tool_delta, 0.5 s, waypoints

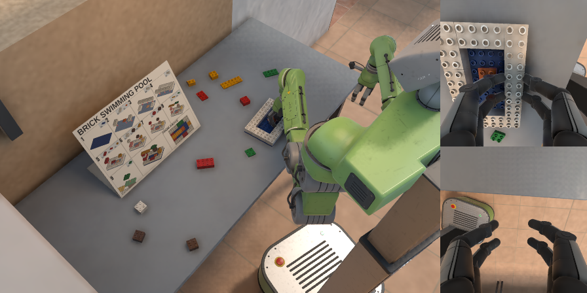R 570 1179 1056, 0 100 0, 57 0 82, 50, tips 19 -33 147, 18 33 147, -18 33 147, -18 -33 146. L 246 1224 943, 0 100 1, 83 1 -56, 25, tips 18 21 145, 18 -20 145, -18 -20 145, -18 21 145. Base. Camera 1249, 0 82 57, 100 0 0

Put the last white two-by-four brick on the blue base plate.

R501501501500500500501t500499501i500499500m500500500r500500500 L499501500499499500485t500476489i500534482m500534482r500466483 B500500500
